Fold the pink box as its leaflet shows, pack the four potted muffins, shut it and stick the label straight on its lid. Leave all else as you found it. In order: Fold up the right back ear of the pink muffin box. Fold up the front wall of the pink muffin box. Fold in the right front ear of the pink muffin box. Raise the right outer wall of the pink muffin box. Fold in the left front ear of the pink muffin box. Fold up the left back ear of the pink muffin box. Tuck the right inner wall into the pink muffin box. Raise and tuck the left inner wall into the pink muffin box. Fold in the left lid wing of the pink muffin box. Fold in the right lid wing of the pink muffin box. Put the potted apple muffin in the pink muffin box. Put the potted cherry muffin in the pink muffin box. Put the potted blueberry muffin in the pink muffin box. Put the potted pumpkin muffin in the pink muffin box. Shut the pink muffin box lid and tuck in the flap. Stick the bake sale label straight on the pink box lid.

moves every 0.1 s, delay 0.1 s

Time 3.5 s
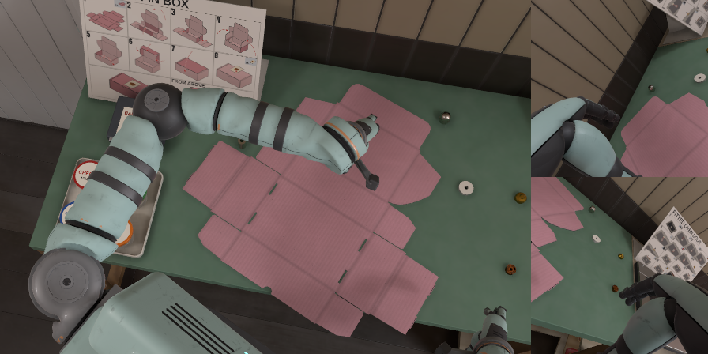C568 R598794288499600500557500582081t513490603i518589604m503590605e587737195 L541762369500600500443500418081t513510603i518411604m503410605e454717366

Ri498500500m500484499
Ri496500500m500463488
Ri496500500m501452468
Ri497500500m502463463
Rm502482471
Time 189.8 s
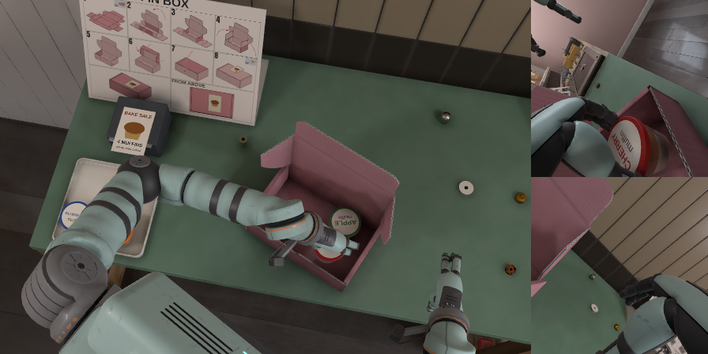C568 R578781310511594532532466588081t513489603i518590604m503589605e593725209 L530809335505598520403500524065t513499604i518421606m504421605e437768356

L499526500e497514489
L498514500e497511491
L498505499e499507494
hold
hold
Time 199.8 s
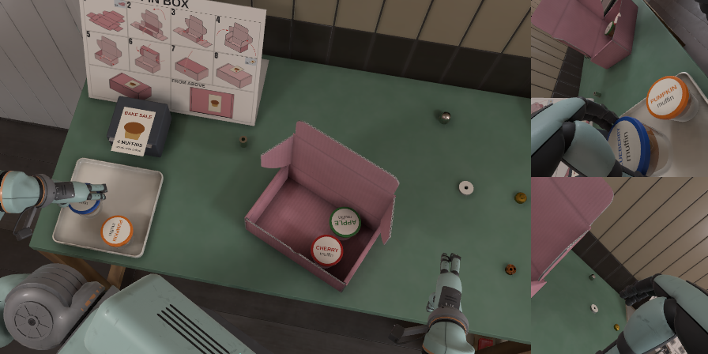C568 R578781309512594532532466588081t513489603i518590604m503589605e593725209 L402804361495598520403500478065t513499605i517421605m503421605e344741288

L548484518500509500500
L551488510501508499500
L552492504501506499500
L553494500500506499500
L554495500500506499500
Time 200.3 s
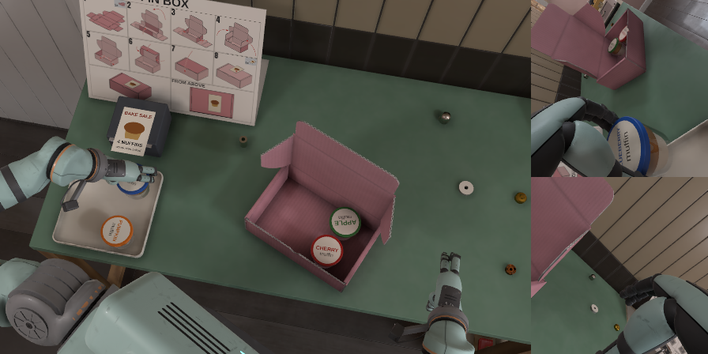C568 R578781310512594532532466588081t513489603i518590604m503589605e593725209 L433797368498598521400499493065t513499605i517421605m503421605e350743320

L554495500500505499500
L554495499500505499500t499492500i500504501
L554496499500506499500
L554496498500506499500
L554496495500507499500
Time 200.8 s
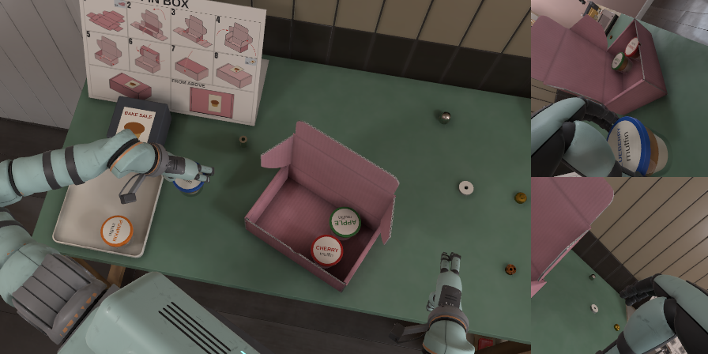C568 R578781310512594532532466588081t513489603i518590604m503589605e593725209 L459796369500598521400499502065t512498605i518421606m503421605e364751339

L554496491500508499500
L552496484500510499500e546516525
L550497479500511499500e546513521
L550499481500510499500
L551499488500508499500
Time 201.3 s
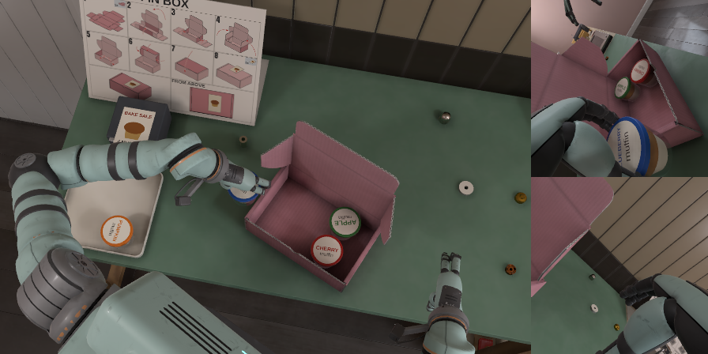C568 R578781310512594532532466588081t513489603i518590604m503589605e593725209 L491795361504598521402499521065t512498605i518421606m503421605e395763356

L553499498
L551500505
L541500506500501499500
L529499505
L514499502
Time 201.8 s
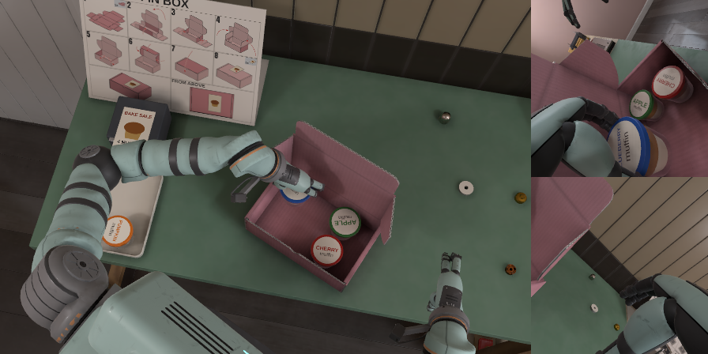C568 R578781310511594532532466588081t513489603i518590604m503589605e593725209 L515796363505598520403499525065t512498605i518421606m503421605e420765360

hold
hold
hold
L499499500
hold
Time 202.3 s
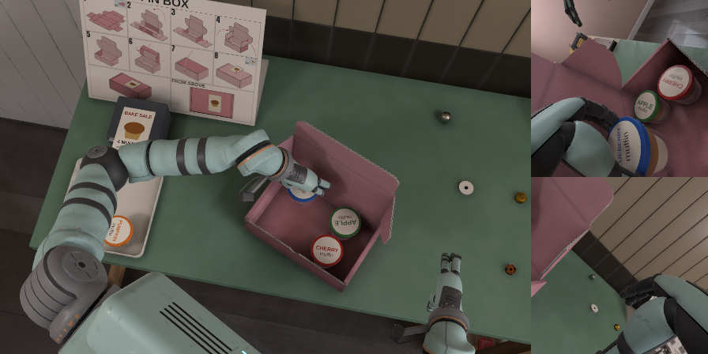C568 R578781310512594532532466588081t513489603i518590604m503589605e593725209 L516796363505598520403500525065t512498605i518421606m503421605e421765360

hold
hold
hold
L500506503
L503513506
L504521506
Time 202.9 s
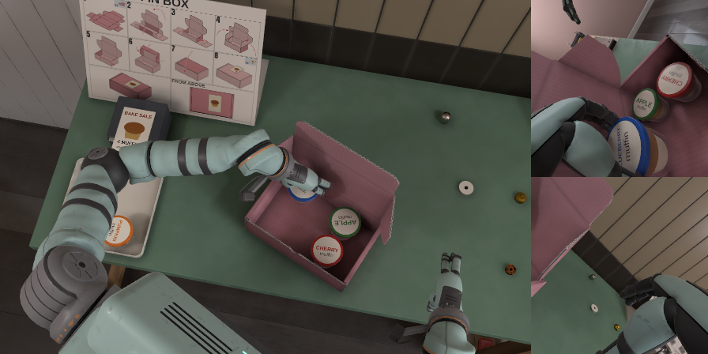C568 R578781310512594532532466588081t513489603i518590604m503589605e593725209 L517799364505598520403500525065t512498605i518421606m503421605e421767359

L503528506t501492500
L501531503
L499531500
L499527499
L499521499
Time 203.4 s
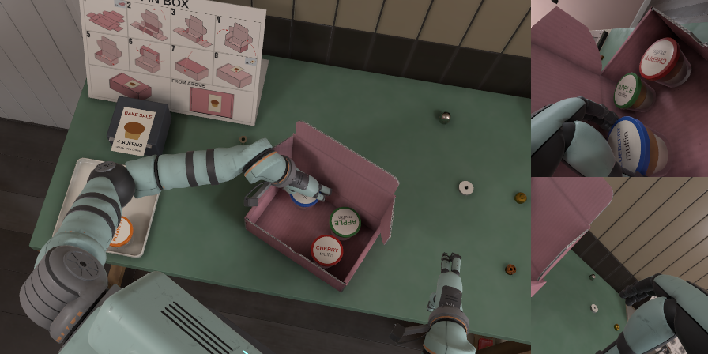C568 R578781310512594532532466588081t513489603i518590604m503589605e593725209 L518816366505598520403500525065t513498604i518421606m503421605e422774353

L499513499500499500500e501503497
L499506500
hold
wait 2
Lt500496500i500502500m500502500
Lt501500500i500501500m500501500
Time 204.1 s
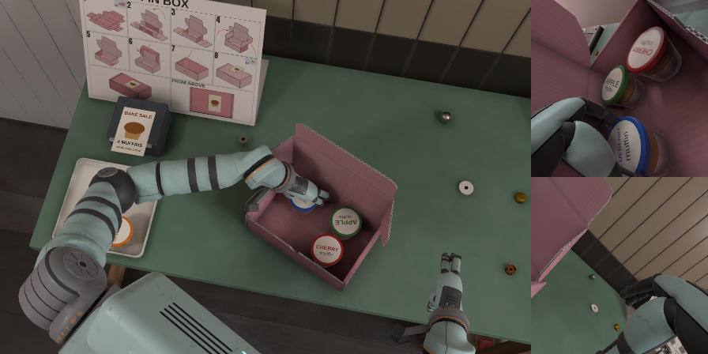C568 R578781310512594532532466588081t513489603i518590604m503589605e593725209 L518820366505598520403500524065t513498604i518421606m503421605e423775352

Lt500501500i500499500m500499500
Lt500501500i500498500m500498500
Lt500502500i500497500m500497500
Lt500503500i500497500m500497500
Lt500507500i500495499m500495500
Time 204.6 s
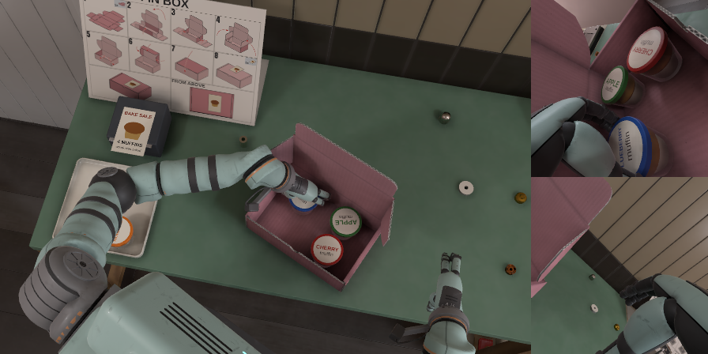C568 R578781310512594532532466588081t513489603i518590604m503589605e593725209 L518820366505598520403500524070t513501604i518418606m503419605e423775352

Li500497500
Li500499500
hold
Lt499500500
hold
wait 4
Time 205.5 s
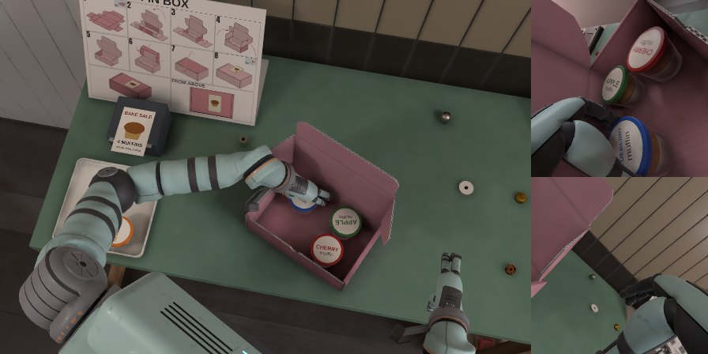C568 R578781310511594532532466588081t513489603i518590604m503589605e593725209 L518820366505598520403500524080t512508604i518415605m503414605e423775352

hold
L498487498t500501499i500498499m500498500
L495475496
L486468492
L476467489t500501500
L463477486
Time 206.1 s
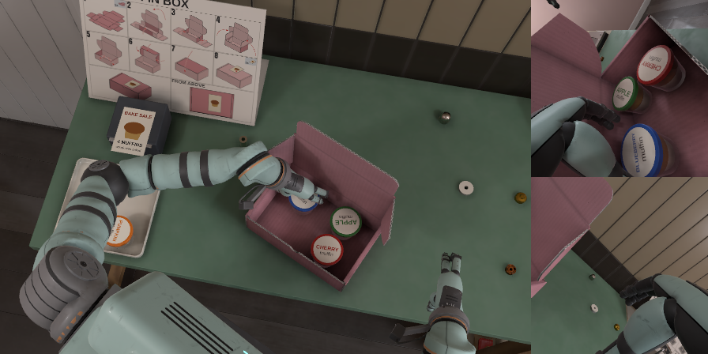C568 R578781310511594532532466588081t513489603i518590604m503589605e593725209 L513808363505598521403500524081t513508603i518413605m503413605e416771356

L452490485
L447496491499499500500
L447497500499498500500
L449498511500496501500e452484490
L450499517500494501500e455480489
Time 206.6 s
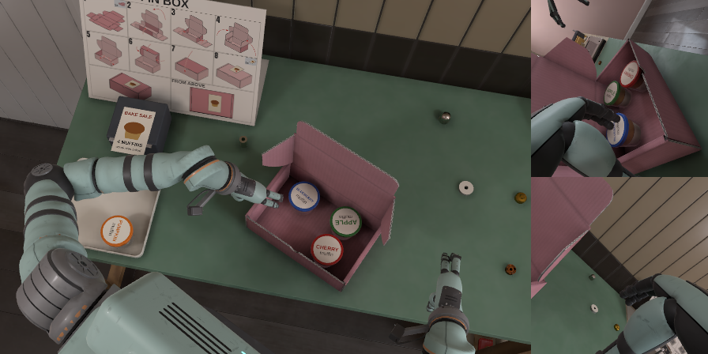C568 R578781310512594532532466588081t513489603i518590604m503589605e593725209 L489805360505598520402501522081t512509604i518413604m503413605e395768352

L449500511500495500500
L448501501500496500500
L447500491500496501500
L448500485500496501500
L449501483500497500500
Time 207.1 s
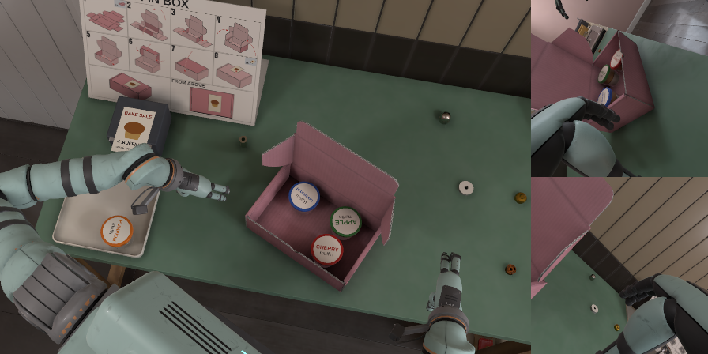C568 R578781310512594532532466588081t513489603i518590604m503589605e593725209 L457805361503598521401500512081t512509604i518413604m503413605e364753337

L450501482500497500500e464462467
L450501482500497501500e469459467
L450501482500497501500
L450502480500497501500
L452502480500497501500
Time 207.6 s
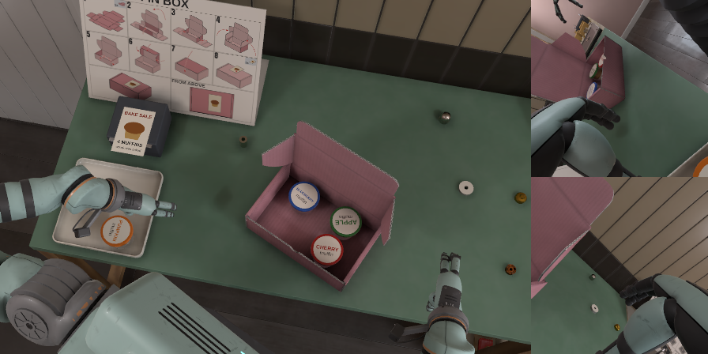C568 R578781310511594532532466588081t513489603i518590604m503589605e593725209 L430806351502598521400500507081t512509604i518413604m503412605e347733316

L461502483500497500500
L471502488
L484501494500499501500
hold
hold
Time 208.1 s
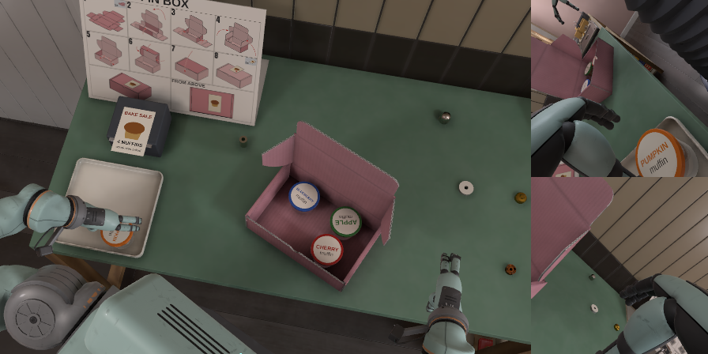C568 R578781310512594532532466588081t513489603i518590604m503589605e593725209 L417807346501598521400500504081t512509604i518413604m503412605e343726304

hold
hold
hold
hold
L501499498
hold
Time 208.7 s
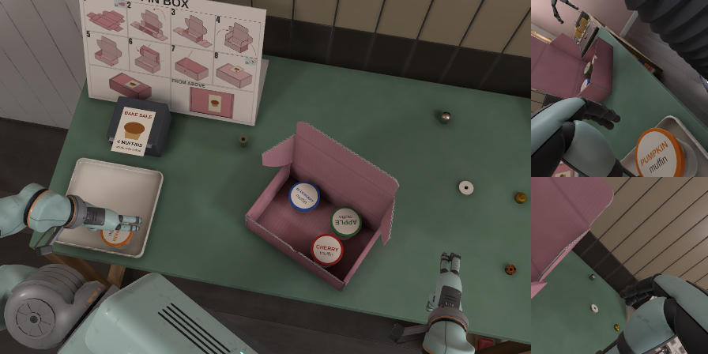C568 R578781310512594532532466588081t513489603i518590604m503589605e593725209 L417807346501598521400500504081t512509604i518413604m503412605e343726304

hold
hold
L497513499
L495526499
L497527499
L499522499
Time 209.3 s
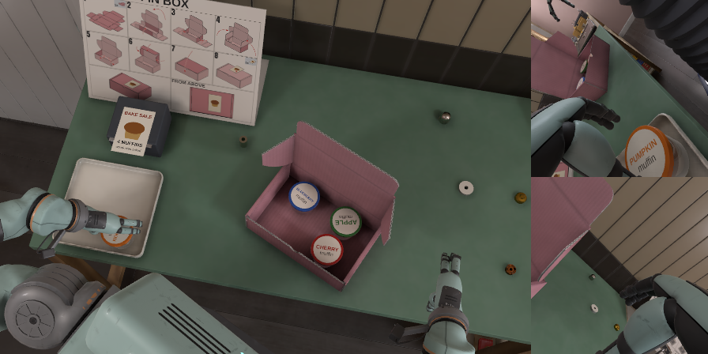C568 R578781310512594532532466588081t513489603i518590604m503589605e593725209 L416815345501598521400500504081t512509604i518413604m503412605e344732305

L499512500
hold
hold
hold
hold
hold
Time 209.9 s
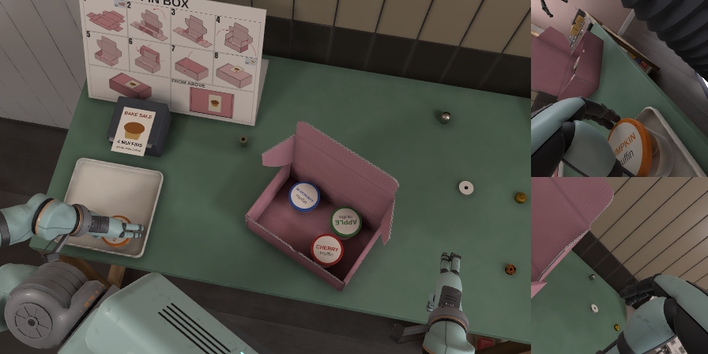C568 R578781310512594532532466588081t513489603i518590604m503589605e593725209 L416820346501598521400500504081t512509604i518413604m503412605e344735305

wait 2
Lt500492501i500509501m500506500
Lt500486501i500514501m500512500
Lt500486500i500514500m500513500
Lt500492500i500512500m500512500
L500498500t500499500i500501500m500499500
Lt500495501i500503501m501500500
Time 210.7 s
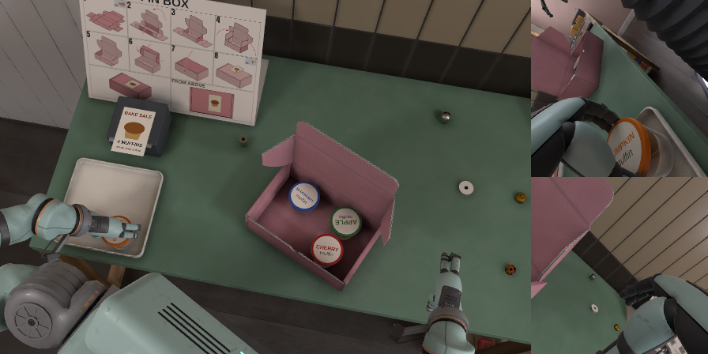C568 R578781310512594532532466588081t513489603i518590604m503589605e593725209 L416820346501598521400500504065t513502604i518424605m503423605e344735305

Lt500489501i500504501
hold
Li499506500m500503500
Li499507500
hold
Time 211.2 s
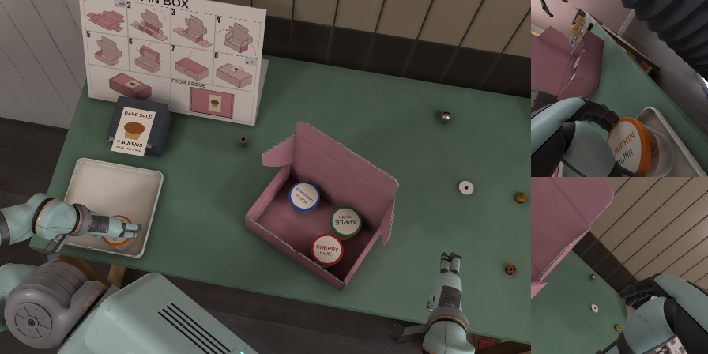C568 R578781310512594532532466588081t513489603i518590604m503589605e593725209 L416820346501598521400500504065t513500605i518423605m504422605e344735305

hold
L500489499
L501479500
L507470505500501500500
L515465510
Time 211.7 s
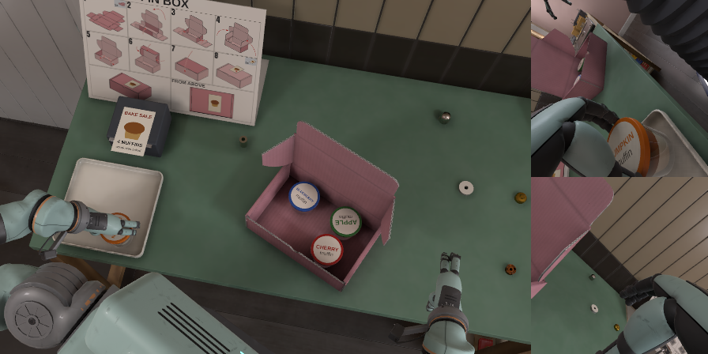C568 R578781310512594532532466588081t513489603i518590604m503589605e593725209 L417812347501598521400500504065t513500605i518423605m503422605e344730306

L526469518500502500500e506491527
L535475524500504500500e512497542
L541480525500504499500e517500548
Re500500500 L544483522500503499500e522504547
L546487518500503500500e525512543
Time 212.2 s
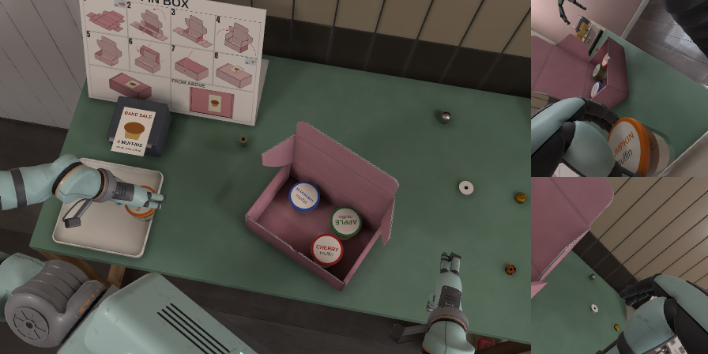C568 R578781310512594532532466588081t513489603i518590604m503589605e593725209 L437799359502598520400500510065t513500605i518423605m503422605e351728327

L547490514500503499500e527525539
L549492511500503499500e529537534
L551493509500503499500e535540533
L552494508501504499500
L551495505501504499500
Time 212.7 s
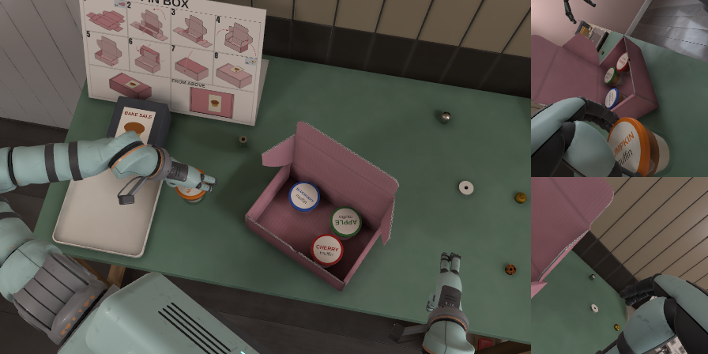C568 R578781310512594532532466588081t513489603i518590604m503589605e593725209 L464796366503598520401499516065t513500605i518423605m503422605e369746347

L551495497500504499500
L550495489500504499500
L547496480500504499500
L544498475500504500500
L544499474
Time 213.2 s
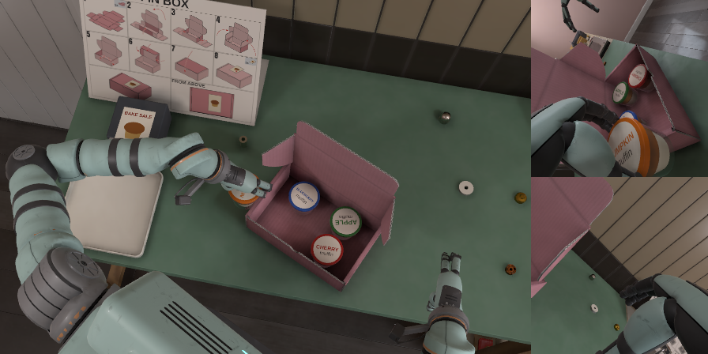C568 R578781310512594532532466588081t513489603i518590604m503589605e593725209 L491795359504598520403499523065t513500605i518423605m503422605e395759358

L544499476501501499500e547513508
L536499481e538508505
L525499487
L512499493
hold
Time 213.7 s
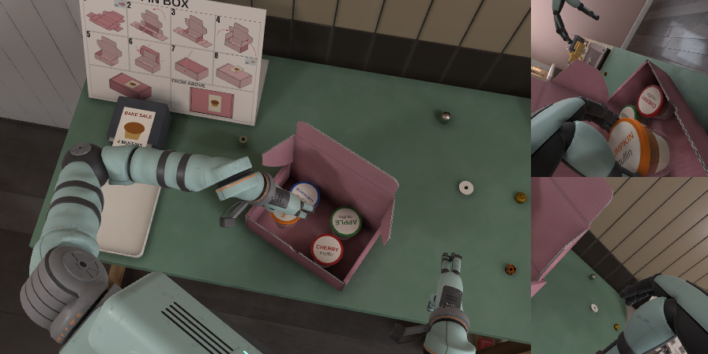C568 R578781310512594532532466588081t513489603i518590604m503589605e593725209 L508795350504598521403499524065t513500605i518423605m503422605e412763360

hold
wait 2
L499499500
hold
hold
L498508501500501500500
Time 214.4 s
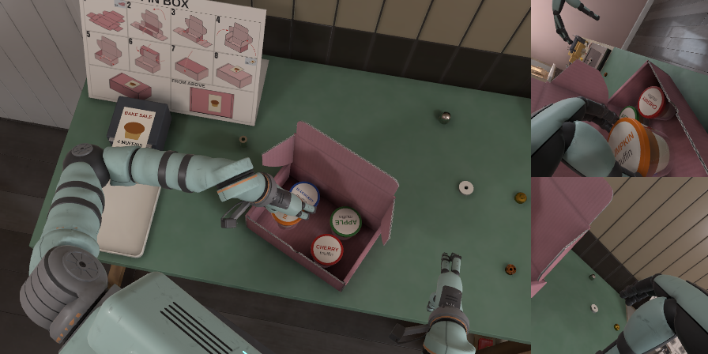C568 R578781310511594532532466588081t513489603i518590604m503589605e593725209 L508796350505598520403500524065t513500605i518423605m503422605e413764360

L499519501
L500530501500501500500
L500538501
L499539500
L499534499e498514489
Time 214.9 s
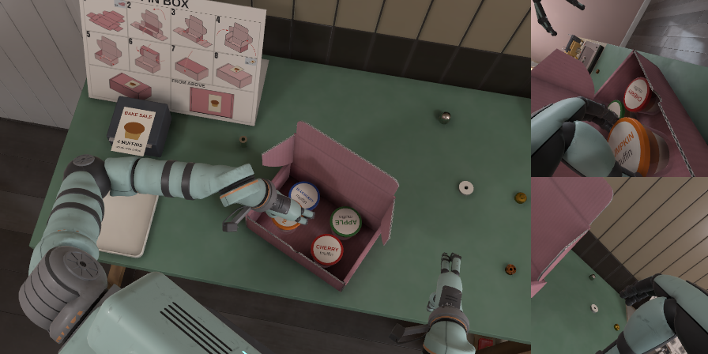C568 R578781310512594532532466588081t513489603i518590604m503589605e593725209 L508811351505598520403499526065t513500605i518423605m503422605e412772354

L499521499
L499509499
L499502499
hold
hold
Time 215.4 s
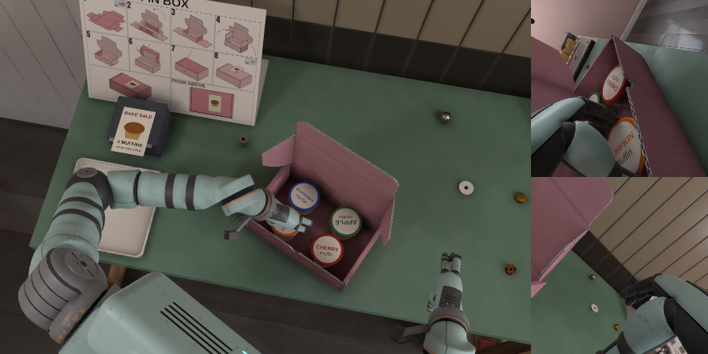C568 R578781310512594532532466588081t513489603i518590604m503589605e593725209 L508820351505598520403500526065t513500605i518423605m503422605e411774352

hold
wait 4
Lt501495500i500503500m500502500
Lt499500500i500501500m500501500
Lt500501500i500499500m500499500
Lt500501500i500498500m500498500
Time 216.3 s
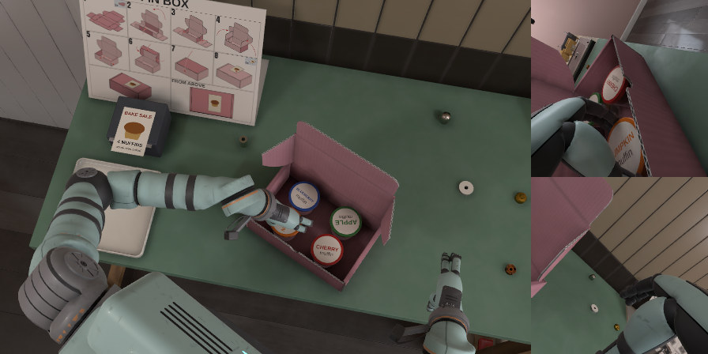C568 R578781310512594532532466588081t513489603i518590604m503589605e593725209 L508820351505598520403500526067t513502604i518422605m503422605e411774352

Lt500501500i500497500m500497500
Lt500502500i500497500m500496500
Lt500506500i500493500m500494500
Lt500504500i500495500
hold
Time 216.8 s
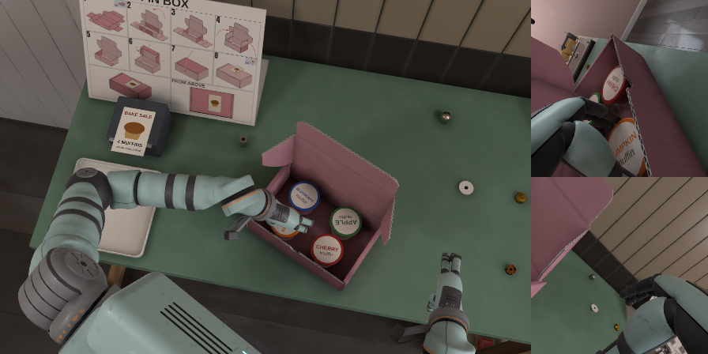C568 R578781310512594532532466588081t513489603i518590604m503589605e593725209 L508820351505598520403500526079t513507604i518415605m503416605e411774352

hold
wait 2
R493495503503501498500 L498487499t500502500i500498500m500498500
R487491508507503496500 L496475499
R480488513510505495500 L488468503500501500500
R475485517513506493500e502531524 L478466508499500500500
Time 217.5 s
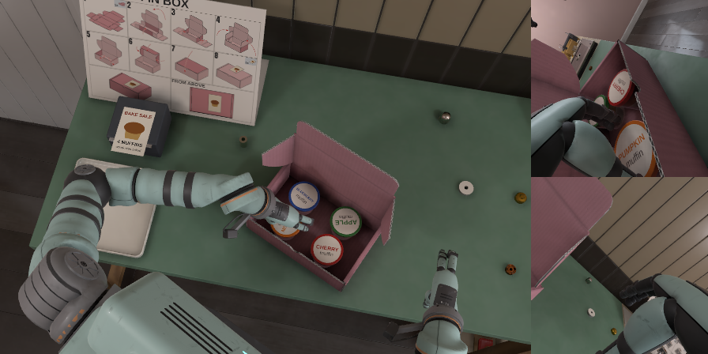C568 R575779312516591538533459585081t513489603i518590604m503589605e593731213 L507813351505598520403500526081t512508604i518413605m503413605e409771355

R473482518514506492500 L469475515497496499500
R473482518514507492500 L464486520495491498500e464486498
R473483518515507493500 L469490519493487498500
R473483518515507493500 L478491515491485498500
R474483518514507492500 L484491512491484498500
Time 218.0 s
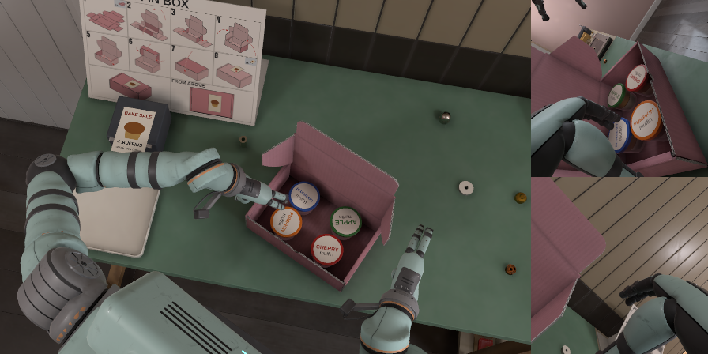C568 R561769323533575557536434566081t513489603i518590604m503589605e589754231 L492803359506599512401504511081t512508604i518413605m503413605e393764354

R476485518514507492500e478534537 L486492510491484498500
R480487514512505494500e481523530 L487492509491484498500
R484490509508503496500e486515521 L488491509492484498500e491511487
R492495504504502498500 L488491509492484498500e495520482
L488492509491484498500e496518483
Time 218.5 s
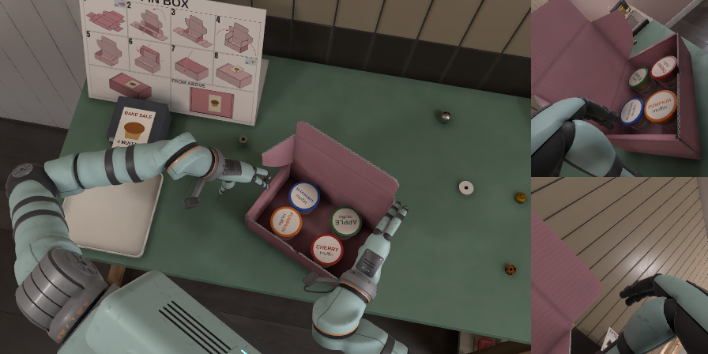C568 R551763331546559566534419548081t513489603i518590604m503589605e581766244 L485799365508600498402507482081t512508604i518413605m503413605e387766349

L488492508491483498500e497516484
L488492508492483498500e498513486
L488492509492484498500e499512487
L488492509491484498500e504517484
L488492509491484498500e510522482
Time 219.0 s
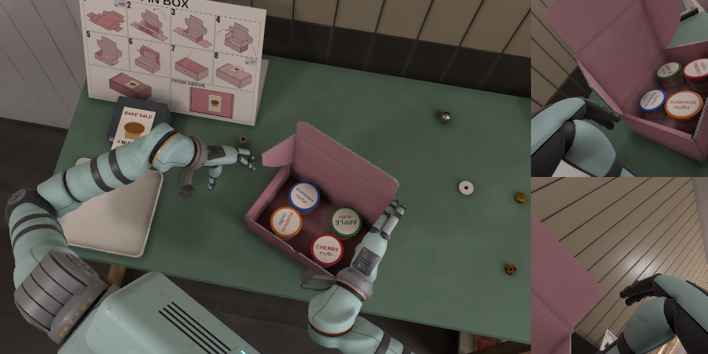C568 R550762332547558567534418547081t513489603i518590604m503589605e580766245 L478795370516597483414505449081t512508604i518413605m503413605e386777338

L488492508492485498500e512521483
L491494506494488498500e511516487
L494495504496491499500e509511492
L497497501498495500500e505505497
L499498499
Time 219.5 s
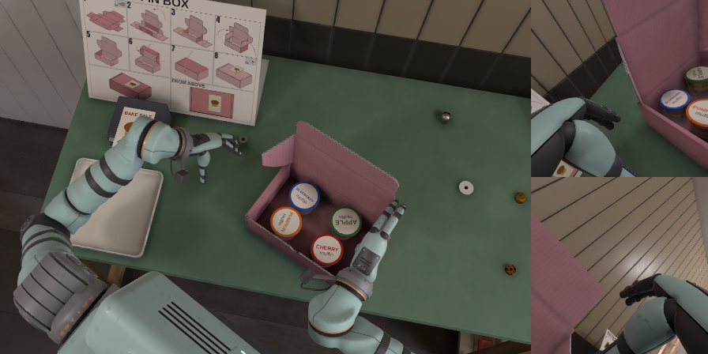C568 R551762332547558567534418547081t513489603i518590604m503589605e580767245 L473792374524594476429500430081t512508604i518413605m503413605e391784332

R499498499
hold
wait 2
R501499499
L501498498
hold
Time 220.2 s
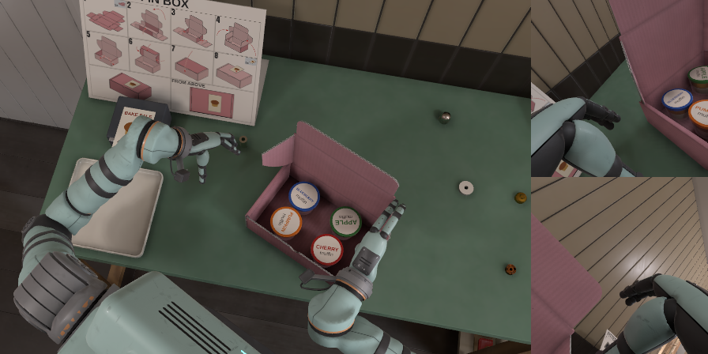C568 R551762332547558567534418547081t513489603i518590604m503589605e580767245 L473792374524594476429500430081t512508604i518413605m503413605e391784332

hold
hold
R495497515504500497500 Lt500497501i500502501m500501500
R490495532508500494500 Lt500487503i499508502m500505501
R488495538509500494500e488497534 Lt500496501i499503501m500502500
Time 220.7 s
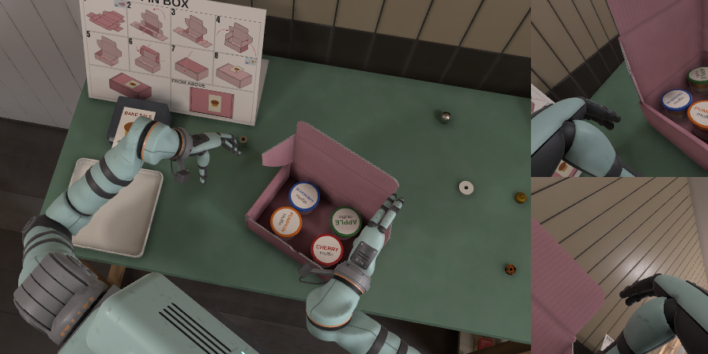C568 R549761339550552570530414542081t513489603i518590604m503589605e578767251 L473792373524594476429500430078t513505605i518415606m503414605e391784332

R488494538509500494500e487494534 Lt500502500i500499500
R488494537509500493500e486494533
R488496534508499494500 Lm500499500
R492506522505499496500
R495515509503499498500 L500498499
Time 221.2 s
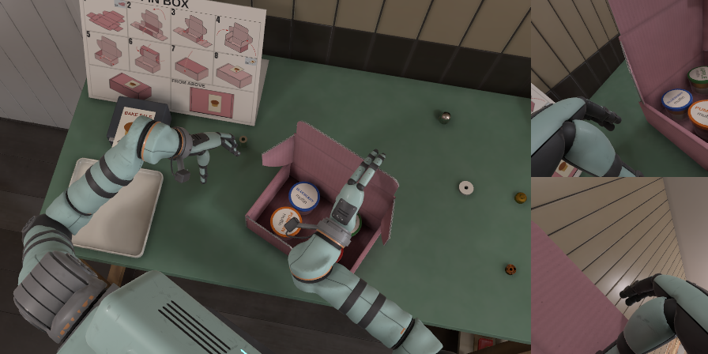C568 R543760357554536576521407530081t513489603i518590604m503589605e571765265 L473792374524594476429500430079t513507604i518415606m503415605e391784332

R497513501
R498508496
R496505492
R493504489
R491505486i500498501e497506496
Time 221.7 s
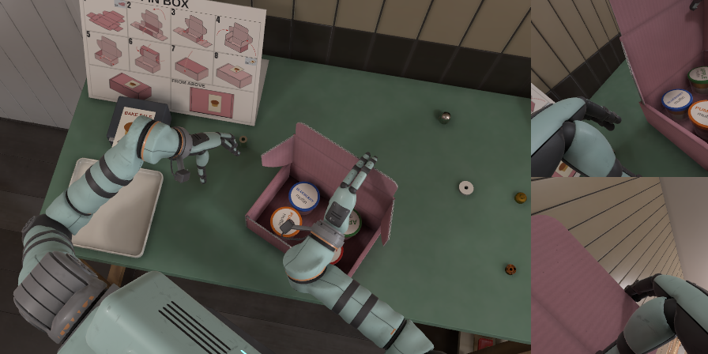C568 R540766356554534577520406528081t513489603i518592603m503589605e568769265 L473792374524594476429500430080t513507604i518415606m503414605e391784332

R490508484e497508494
R489512482498500501500i500494502e495512492
R488517481496500502500i500490504e493514490
R490523483495500503500i500486505e492514490
R492528487494500504500i500482507m500495501e492514490
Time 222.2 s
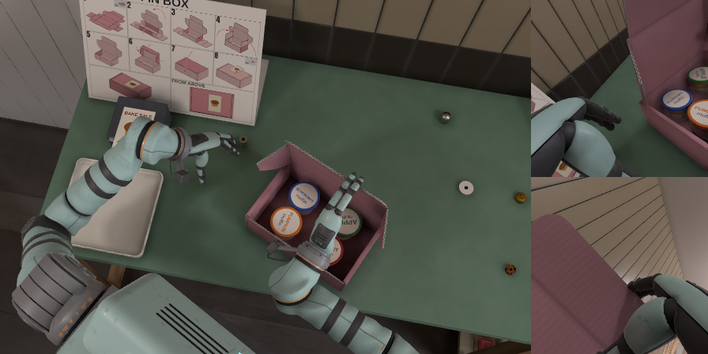C568 R533772346553537576521407530081t513490603i518602598m503595604e565775261 L473792373524594476429500430080t513507604i518415606m503414605e391784332

R495532491491501506500i500478509m500492502e492514490
R497529493489501507500i500481506
R498526496487500509500i499486504m500496501
R500523498486500510500
R501514499490500507500i500493501m500501500
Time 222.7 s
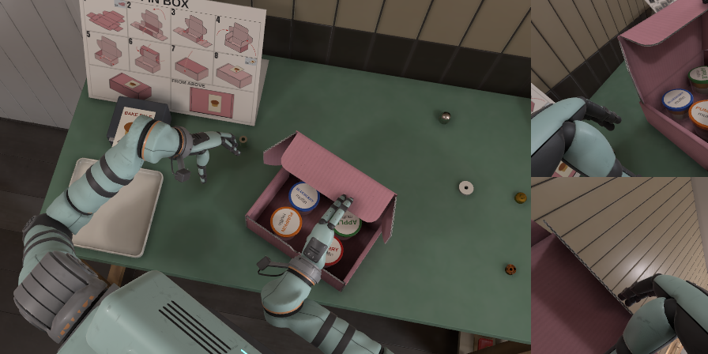C568 R531787343547558566534419548081t513489603i518583606m503587606e562781256 L473792374524594476429500430080t513507604i518415606m503414605e391784332

hold
Ri500496500
hold
Rm500501500
Ri499495501
hold
Ri499494502
hold
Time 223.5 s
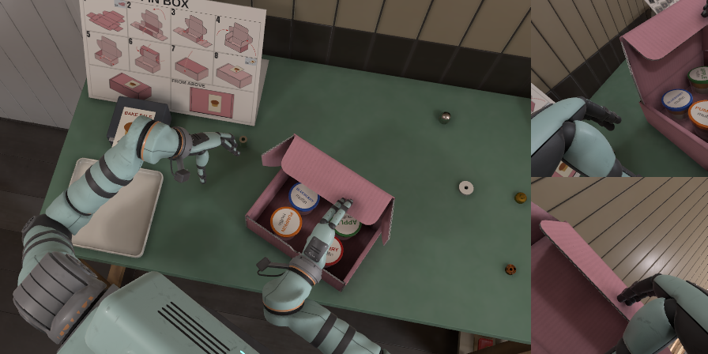C568 R531789343545562564536421550081t513489603i518582606m503589606e561781256 L473792374524594476429500430080t513507604i518415606m503414605e391784332

Ri499493501
Ri500494501
Ri500495500
Ri500497500
hold
hold
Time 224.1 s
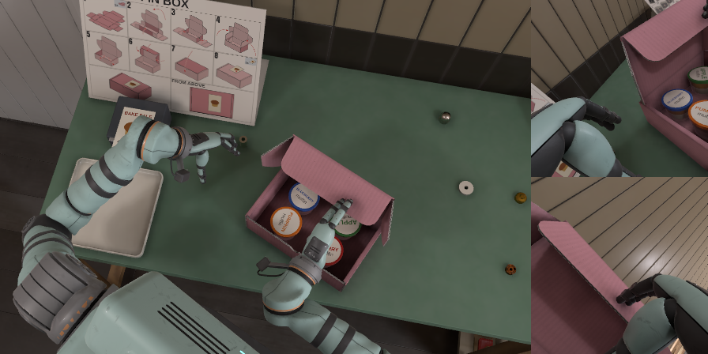C568 R531789343545562564536421550081t513489603i517580606m503589606e561781256 L473792374524594476429500430080t513507604i518415606m503414605e391784332

hold
hold
hold
Ri499496501
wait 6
Ri500497500
hold
hold
hold
Ri500496501
hold
hold
hold
R491485485502500499500t500504502i500492502m500496500e498502497
R484471473503500499500e497505493
R497472472500498504500i500494501
R514481476496497510500i500498500
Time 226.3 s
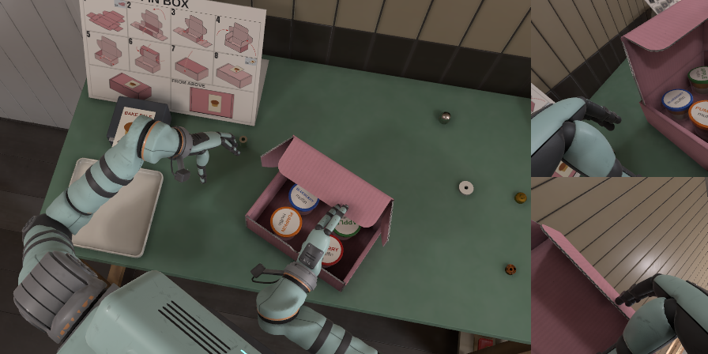C568 R527782336545561566535421549076t513492604i518575608m503586605e562782252 L473792374524594476429500430080t513507604i518415606m503414605e391784332

R525487481494496514500i500508499
R529491484493495515500i500512498e530482474
R530492486493495515500e532476474
R530493487493495515500e530473471
R529493486493495516500i500502499e530467469
